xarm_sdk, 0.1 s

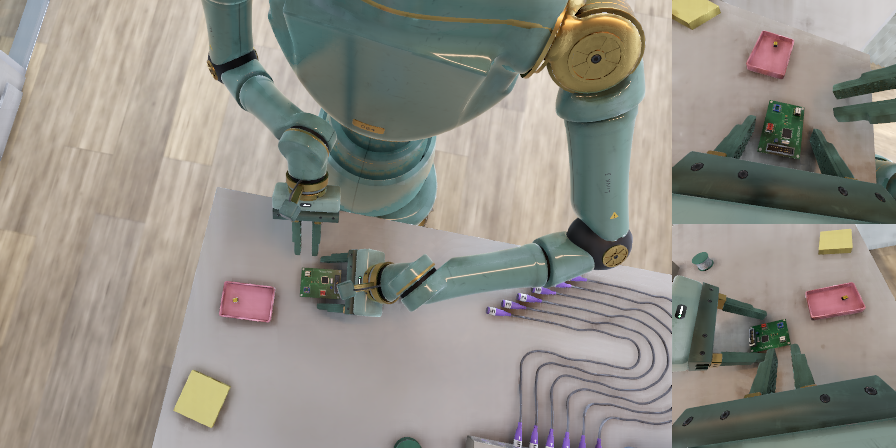R 391 -36 59, 67 19 -72, 26 -96 -1, 20. L 437 17 20, 18 -67 -72, -97 -26 0, 76. Camera 489 50 943, -17 -6 -98, -32 95 0
right.set_servo_cartesian([390.7, -36.4, 58.6, -179.6, -44.2, 15.0])
right.set_gripper_position(154)
left.set_servo_cartesian([437.3, 17.3, 19.9, -179.6, -44.2, -75.5])
left.set_gripper_position(587)

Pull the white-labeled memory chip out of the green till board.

right.set_servo_cartesian([394.7, -35.1, 57.4, -179.6, -44.3, 15.2])
left.set_servo_cartesian([437.4, 17.5, 20.1, -179.6, -44.2, -75.5])
